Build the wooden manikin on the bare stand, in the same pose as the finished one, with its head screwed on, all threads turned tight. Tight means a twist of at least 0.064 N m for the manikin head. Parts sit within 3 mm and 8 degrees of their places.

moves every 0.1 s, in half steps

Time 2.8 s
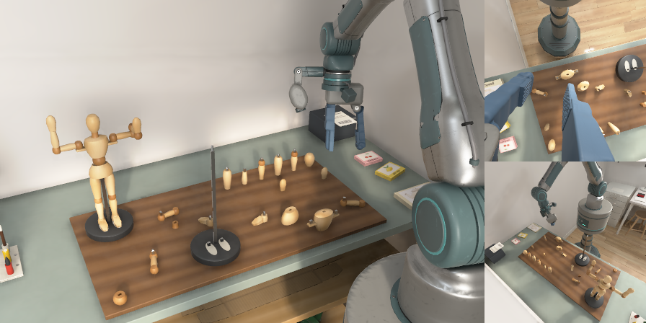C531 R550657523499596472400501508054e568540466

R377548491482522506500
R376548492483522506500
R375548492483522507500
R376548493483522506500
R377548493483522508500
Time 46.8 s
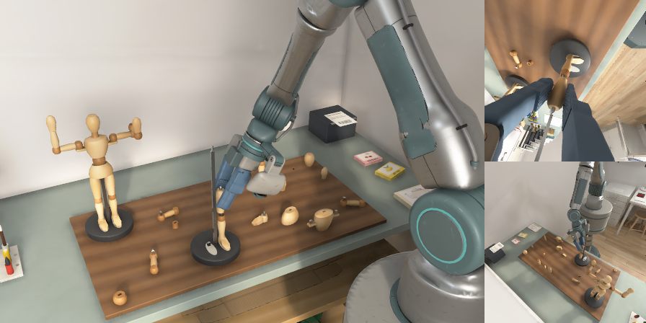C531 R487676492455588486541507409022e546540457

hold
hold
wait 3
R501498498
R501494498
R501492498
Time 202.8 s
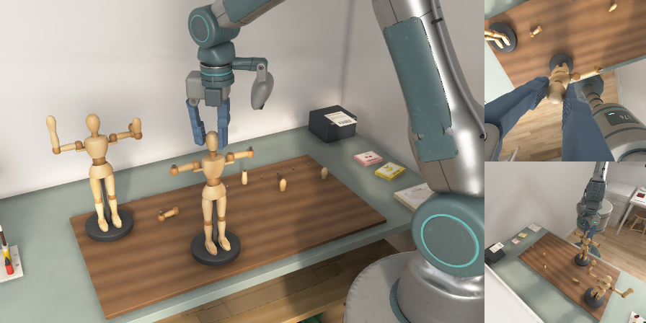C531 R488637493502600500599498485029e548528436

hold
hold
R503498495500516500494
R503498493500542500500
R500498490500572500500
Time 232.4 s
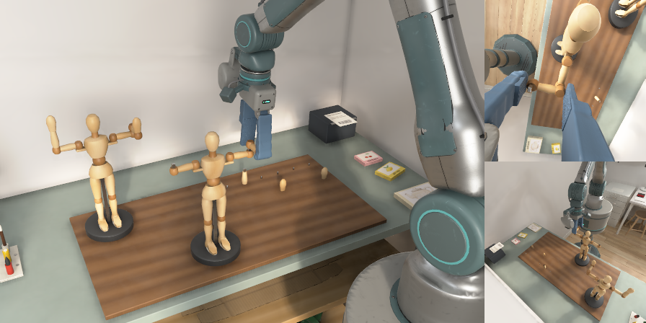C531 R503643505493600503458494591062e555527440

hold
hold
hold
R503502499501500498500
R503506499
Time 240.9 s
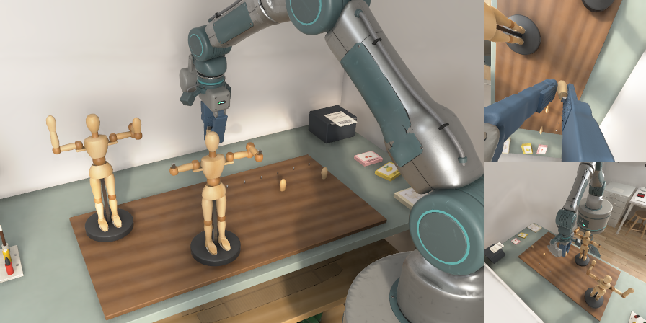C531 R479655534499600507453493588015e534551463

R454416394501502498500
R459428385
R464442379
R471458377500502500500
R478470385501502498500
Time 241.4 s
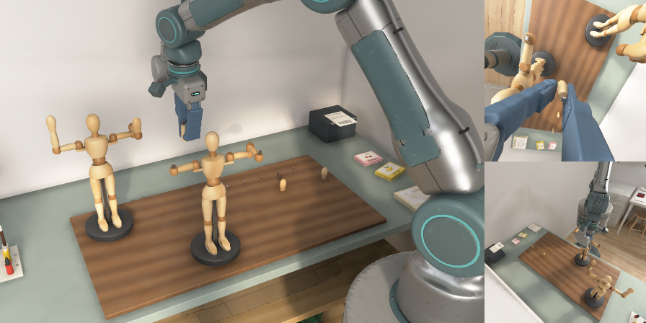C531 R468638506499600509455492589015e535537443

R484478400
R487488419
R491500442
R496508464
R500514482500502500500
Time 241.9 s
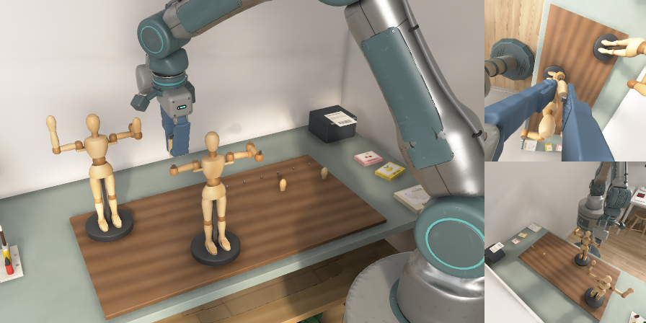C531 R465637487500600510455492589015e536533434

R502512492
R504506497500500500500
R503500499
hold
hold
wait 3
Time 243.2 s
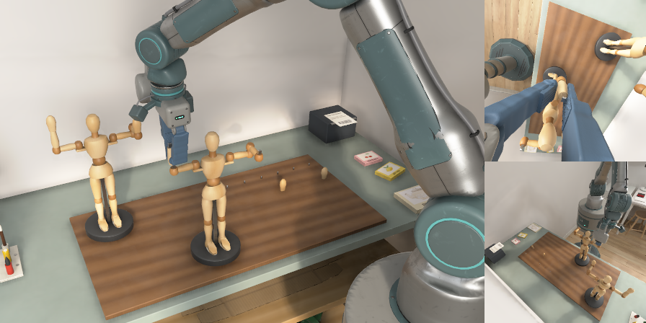C531 R464641487501599511456491589015e535534434

R504502500
hold
R504500497
hold
hold
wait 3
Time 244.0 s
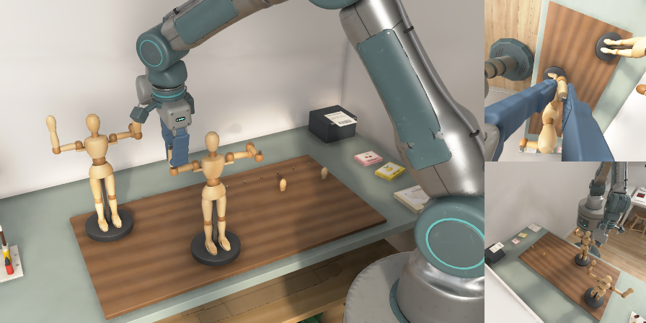C531 R465642487501599511456491589015e534534434

R503500499503500499500
R503506499504498497500
R503508499
R503506499
hold
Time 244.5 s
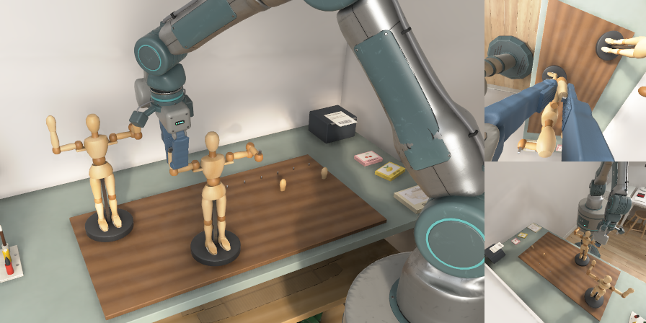C531 R465644487503599512455490589015e533534434

hold
hold
R504496497500500500510
R504496497500500500509
hold
R503498499
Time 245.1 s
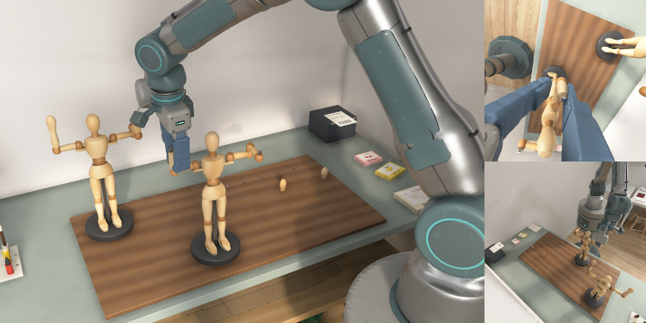C531 R465644487503599512455490589024e534534434

hold
hold
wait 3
R501484498
R502470501
R503446504
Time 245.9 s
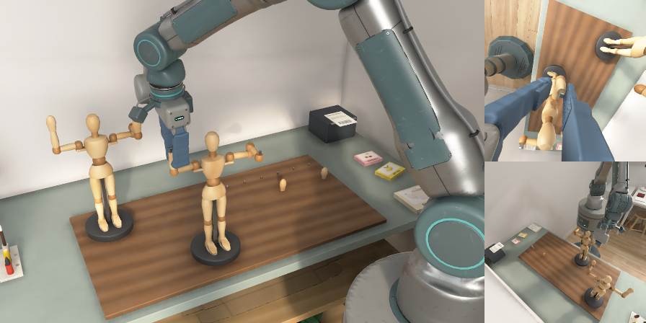C531 R465640487503599512455490589024e534534434

R505430507
R513430522500498496500
R525444539500498491497
R536462561501498489500
R545476575502496487500
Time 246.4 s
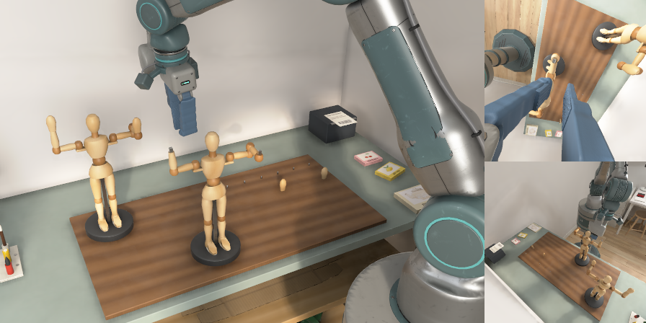C531 R470627497508599513453492588022e537533435

R556500583502496488500
R565526586501496489500
R573550585499498493500
R573566579500498496500
R571578574
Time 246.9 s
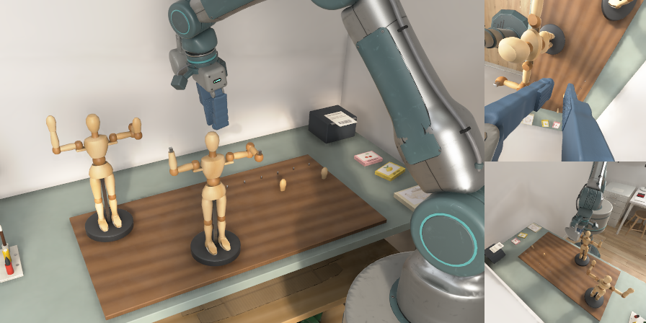C531 R486637519515598512451497587021e538538447

R571584569502500497500
R569586569499500497500
R568588568
R570588567
R571586565501500498500
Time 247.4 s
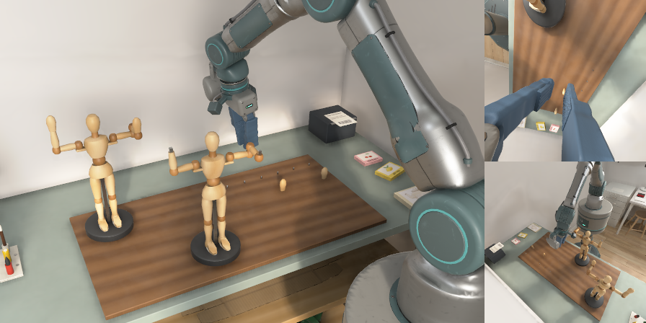C531 R503660537516598511451498587021e540547462

R569586566
R568588568501498498500
R569586566
R567584564501500498500
R560576557501500498500
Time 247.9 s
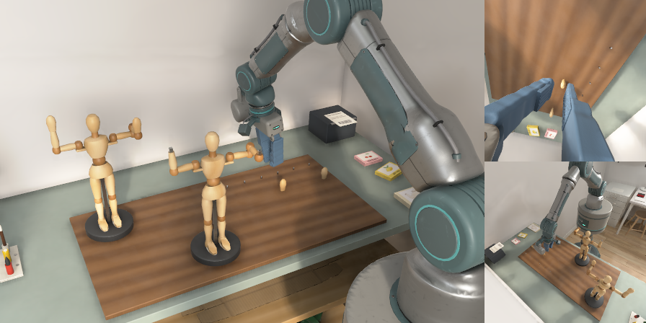C531 R520683554518598510450500587021e543561478

R548568548
R536556534
R524548518
R514534508
R508522502
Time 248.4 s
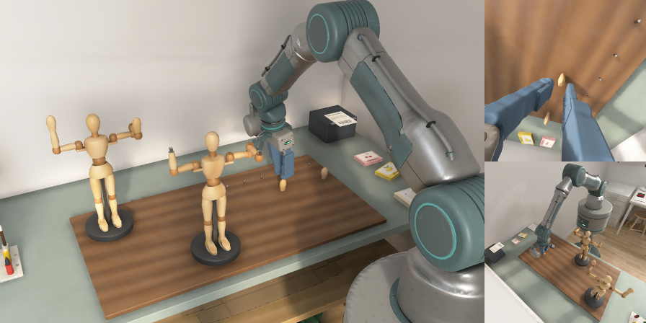C531 R527696561518598510450500587021e545573486

R503508499
R501502498
hold
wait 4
R507510500500504500500
R511524501500506500500
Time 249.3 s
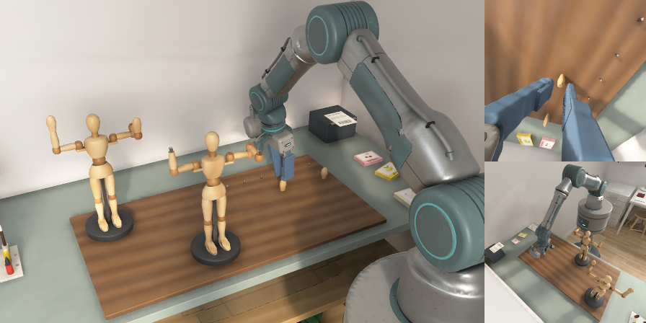C531 R527698561518598511451500587021e545574487

R513536501
R511536501500502500500
R510532498
R507520499
R505508498
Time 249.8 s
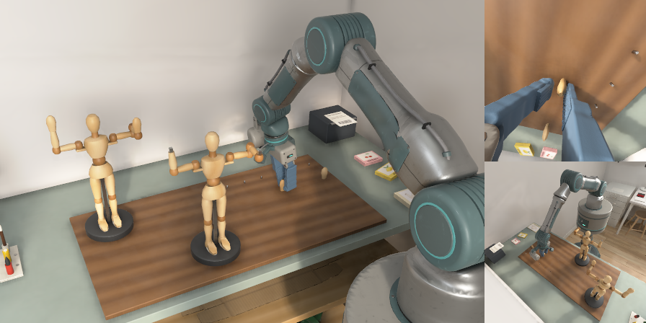C531 R529706561519598510453500588021e545580490

hold
hold
R501496498500500500488
hold
hold
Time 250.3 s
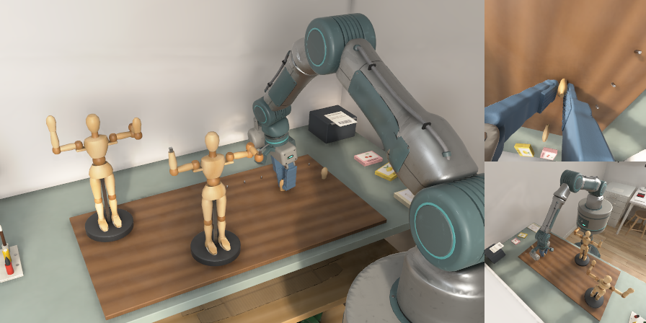C531 R529707561519598510453500588013e545580490

hold
R501496498
R501486498500500500497
R501472498500500500497
R501458498500500500505
R502452496
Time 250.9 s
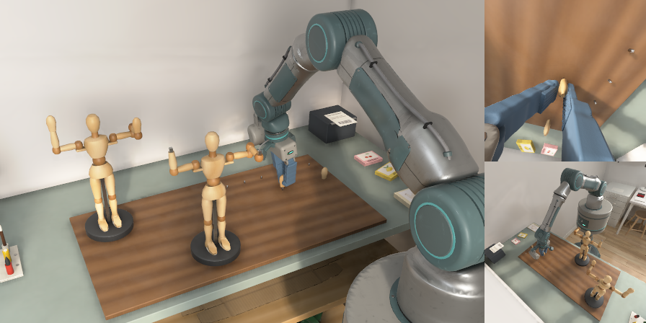C531 R529702561519598510453500588013e546577489

R501460498
R501474498
hold
R503494499
hold
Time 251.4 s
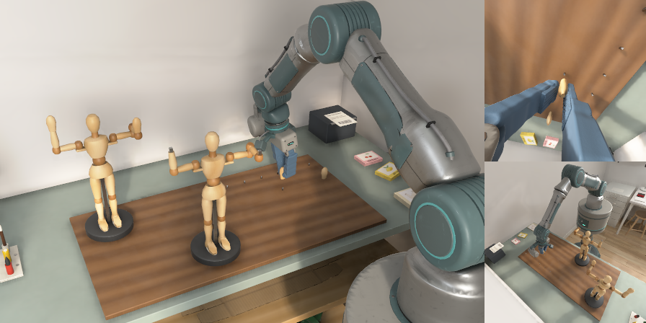C531 R529697561519598509453501588013e546574487

hold
R498484487
R494468474
R487438452501498503500
R483416434500498504500
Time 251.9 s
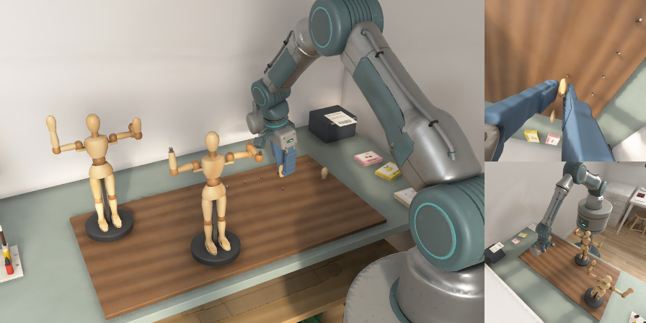C531 R528691557518598510452500588013e546567483

R478398422
R475394416500500504500
R474392413
R475392411498498504500
R475392411498498504500
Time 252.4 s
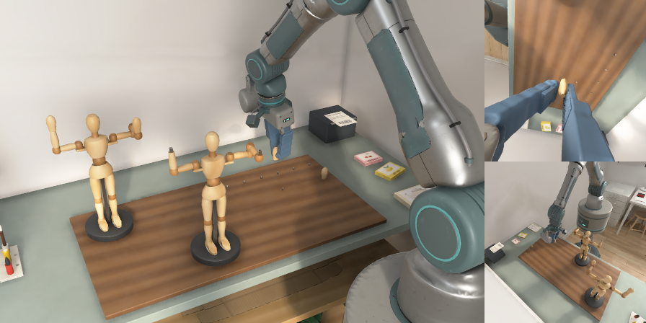C531 R522665536514598512451497587013e549543463

R475390413497500505500
R474392410500500504500
R477396410500500504500
R476406407500504504500
R477418409500506504500
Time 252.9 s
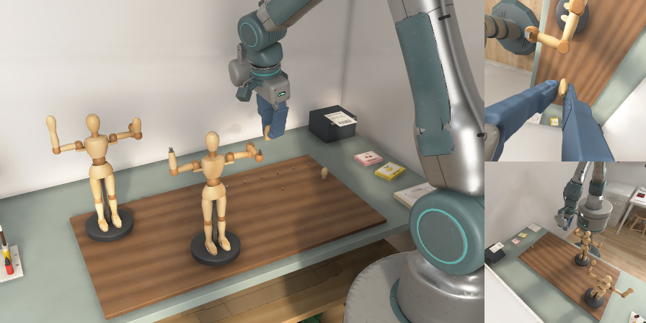C531 R515640514510599513452494587013e556527440

R482442415501508503500
R486466425504510502500
R491490439504510502500
R493504454504510502500
R498512475
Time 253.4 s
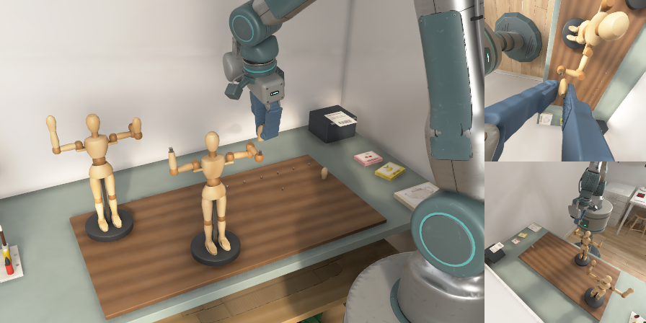C531 R512633497510598515459490591013e561521427

R500514489
R502510496
hold
hold
hold
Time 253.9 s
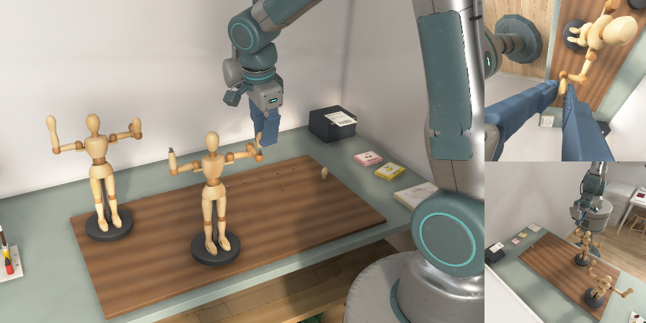C531 R511635495510598515460490591013e560522427

hold
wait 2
R504504500502498501500
R504510500504496500500
R504510500
R503506499
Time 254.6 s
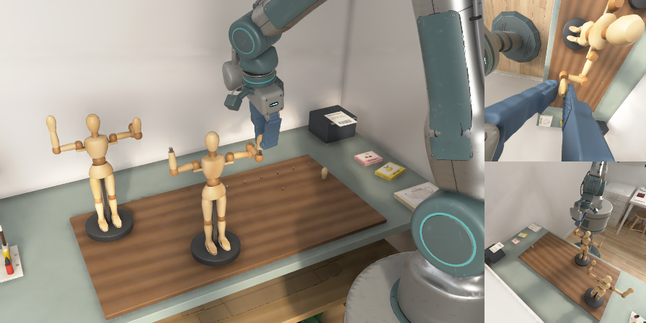C531 R512637496510598517458488590013e560522427

R503506499
R503506499
hold
hold
hold
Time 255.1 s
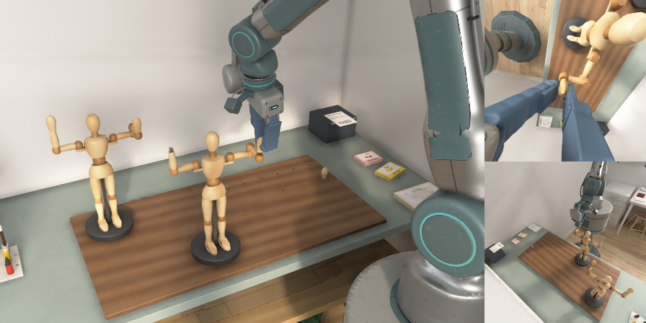C531 R512638496510598517458488590013e559522428

hold
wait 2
R503502499503500503500
R501508498504498506500
R503508499
R503506499
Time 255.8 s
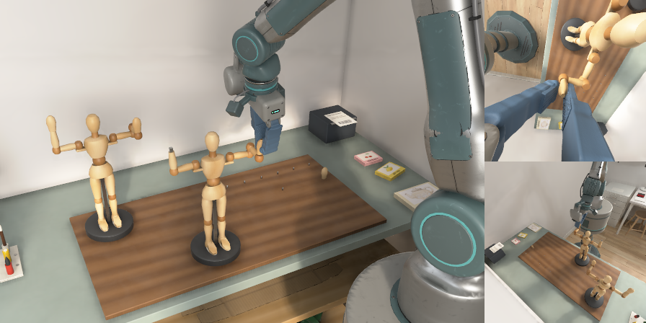C531 R511640496507598519458486589013e560522427

hold
hold
hold
R502496496500500500510
R501498498500500500509
R503498499
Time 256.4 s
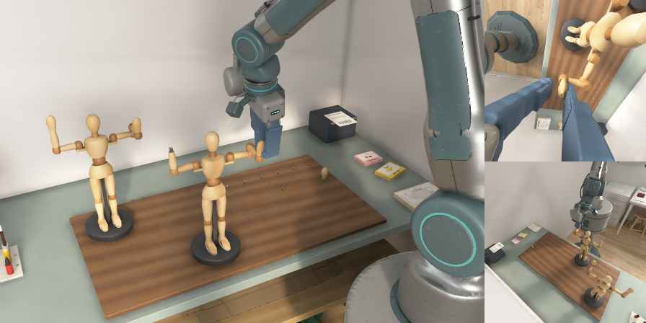C531 R511640496507598519458486589023e559522427

hold
hold
hold
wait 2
R500484500
R499470502
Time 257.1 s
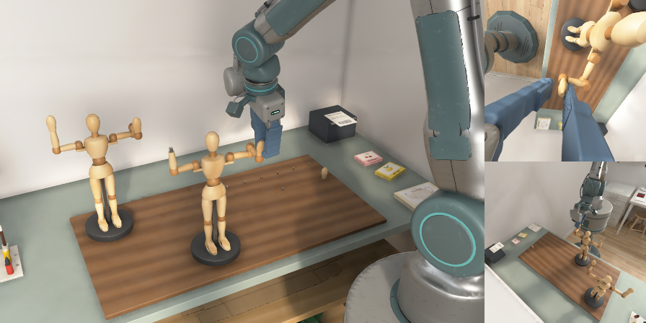C531 R511640496507598519458486589022e560522427

R503452503
R506446505501500498500
R512456521501498494500
R522480539499496488500
R533508566499496484500
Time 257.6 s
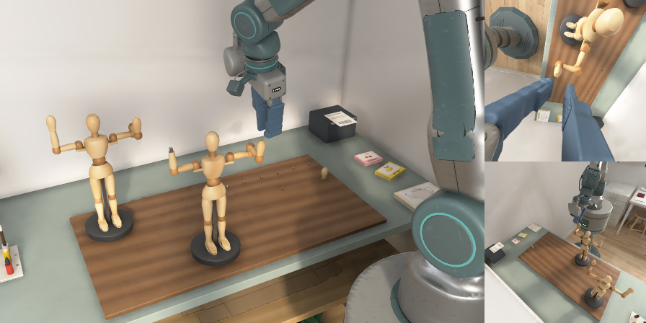C531 R513630500511598519456488589022e561521427

R544528585501496480500
R551548596500496482500
R555564597501496485500
R557574594502498487500
R557578590503500490500
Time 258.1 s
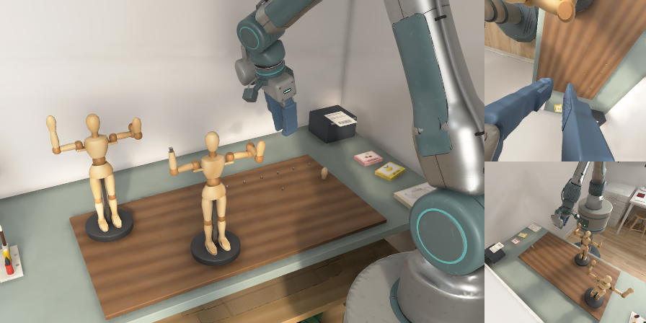C531 R525643524524595518452495588022e554530446

R555580588504500493500
R555584588504500493500
R554584587504500493500
R553584587504500493500
R554584587504500493500
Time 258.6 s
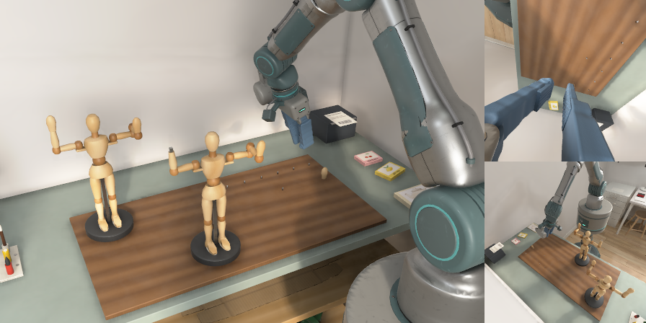C531 R538664547530593519452498588022e551545467

R554584587504500493500
R552584586503500495500
R551582583503500495500
R546574576503500495500
R541566564503500495500
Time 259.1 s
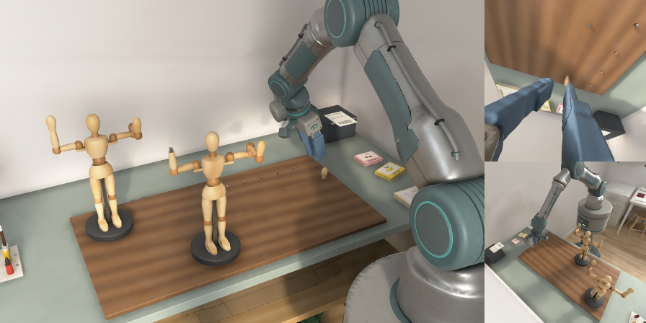C531 R550685569535592519453500588022e553567486

R533556545
R526548527504500497500
R518532514
R508520506
R504508502
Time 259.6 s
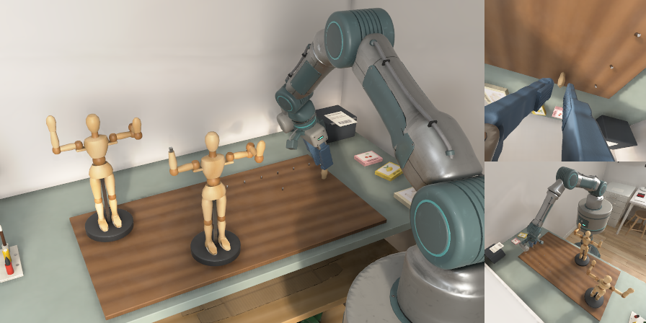C531 R556697576537591520453500588022e555578492

hold
hold
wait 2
R499498497
R497498496
hold
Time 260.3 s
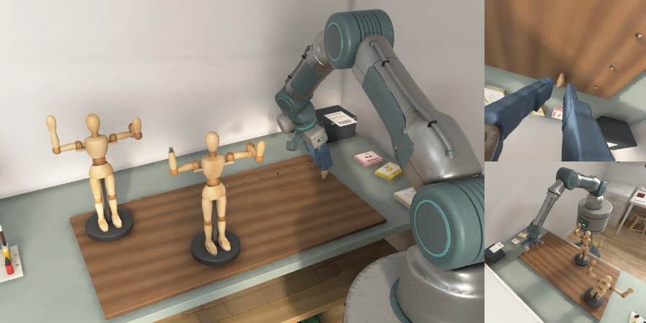C531 R556697576537591520453500588022e554579493

hold
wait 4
R509508500
R517522502
R522534505
R520534506500502500500
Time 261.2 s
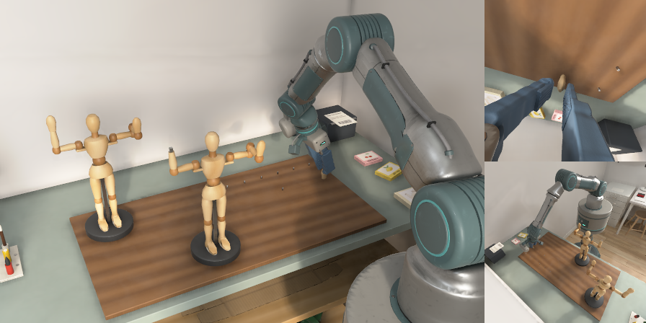C531 R559701577537591520453500588022e555582494

R514526503
R510518498
R505506498
hold
hold
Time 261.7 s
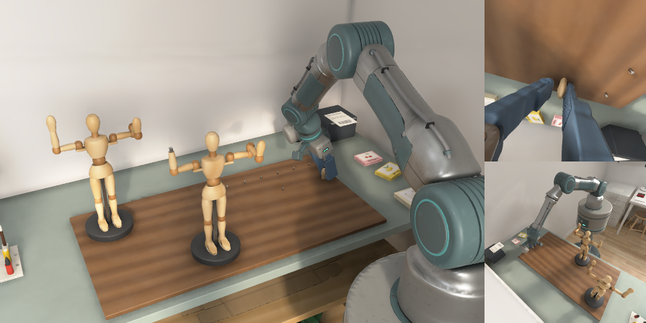C531 R561706578538591520454500589022e556585496

R499498497500500500488
hold
hold
hold
R501494498
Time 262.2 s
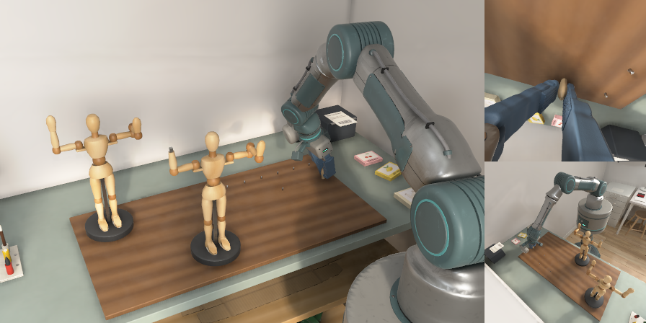C531 R561706578538591519454500589013e556585496

R501484498500500500496
R501472498
R501458498
R501452498
R502460496
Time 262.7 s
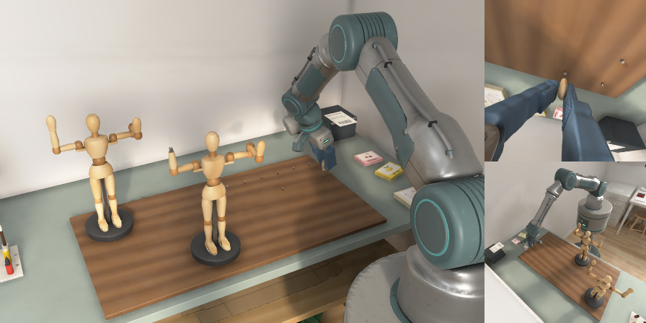C531 R561698578537591520454500589013e557580494

R502474496
R501488498
hold
hold
hold
R490488488
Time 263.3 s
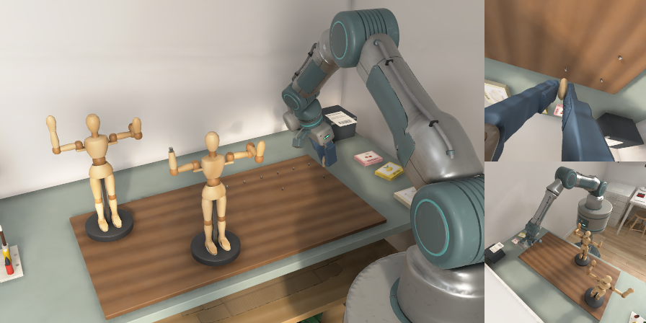C531 R561696578538591519454500589013e557578493

R477476479
R453454460
R436438445
R419424434500498500500
R415420429
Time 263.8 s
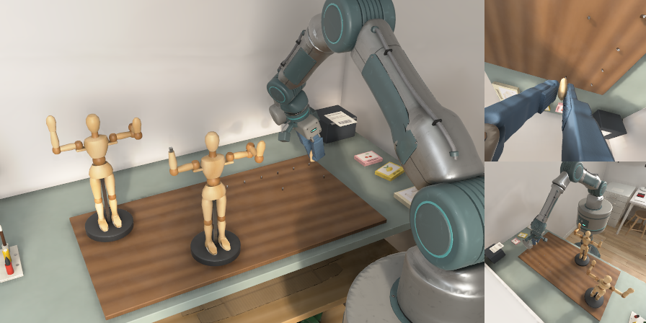C531 R548685567537590521453499588013e551566485

R412420427500500500500
R412420426
R412420427500500500500
R412418427
R413418425
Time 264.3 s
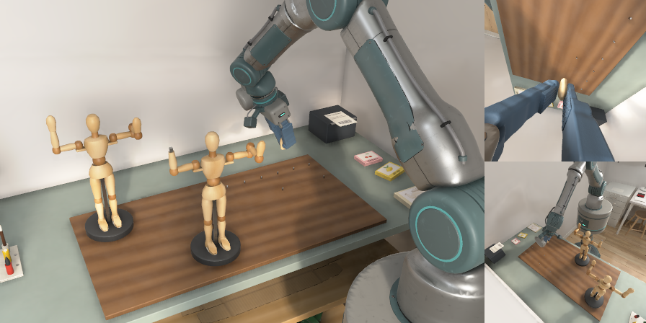C531 R526665549537590522453498588013e542552469

R415418426499500502500
R414420427
R413420425500500500500
R412424422
R414428418502502501500
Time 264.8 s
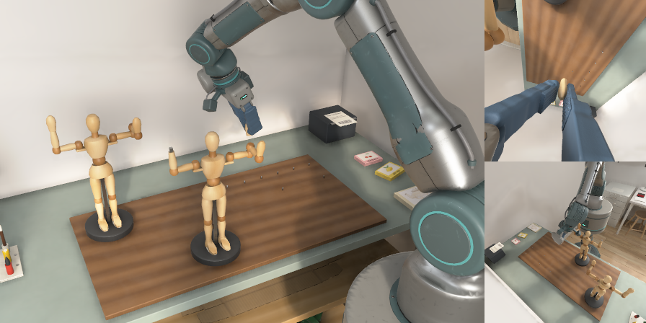C531 R503645530537590523452497588013e536543454

R416434415503502499500
R416438411
R416446405501502498500
R418454402502504496500
R425462401504504497500
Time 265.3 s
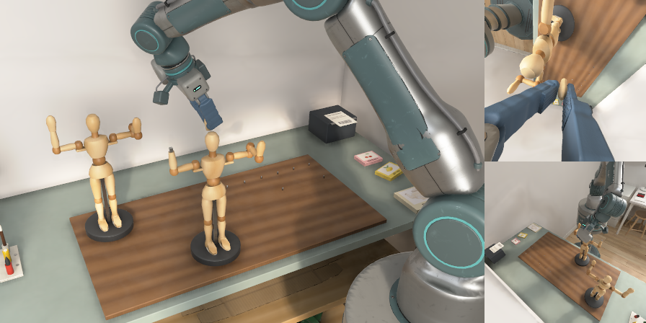C531 R481631508539589525454496589013e529540441

R431468405504504497500
R442472418
R450478432501502498500
R466492451501502498500
R477504465
